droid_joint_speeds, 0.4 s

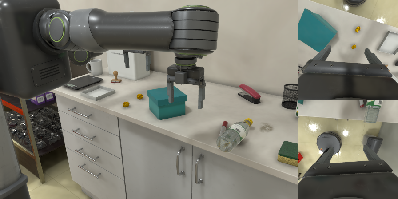R joints -14 93 126 84 -77 33, 327 -451 198, -1 0 -100, -1 -100 0, 97. L joints 63 -20 54 -3 -114 29, 605 -65 202, 0 0 -100, 0 100 0, 110. Torso joints 862. Camera -450 -821 571, 77 51 -39, 53 -84 -5

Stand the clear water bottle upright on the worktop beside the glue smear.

[0.72, -0.87, -0.78, -0.43, -0.99, -0.52, 0.30, -0.01, 0.01, 0.02, 0.00, -0.01, -0.01, 0.00, 0.000]
